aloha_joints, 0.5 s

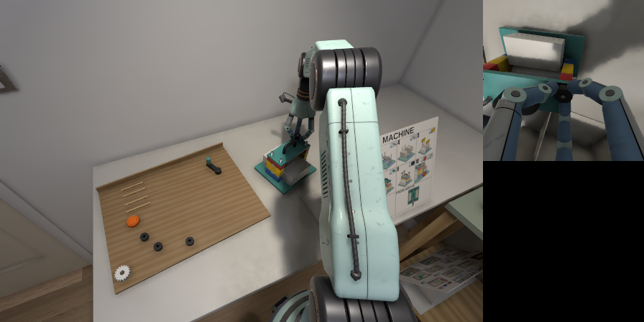R joints 44 48 65 6 70 67, 417 -417 131, -10 11 -99, -42 -91 -6, 18, tips 0 -17 146, 15 6 144, -15 11 146. Torso joints 273. Base. Head -39 48. Camera 34 161 721, 52 -42 -74, -63 -78 0
[0.773, 0.832, 1.134, 0.113, 1.223, 1.175, 0.13, 0.000, -0.017, 0.146, 0.015, 0.006, 0.144, -0.015, 0.011, 0.146, 0.273, 0.000, 0.000, 0.000, -0.680, 0.838]

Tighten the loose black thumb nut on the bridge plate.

[0.774, 0.832, 1.134, 0.114, 1.223, 1.309, 0.02, 0.000, -0.001, 0.138, -0.004, 0.007, 0.137, 0.004, -0.009, 0.131, 0.273, 0.000, 0.000, 0.000, -0.678, 0.838]
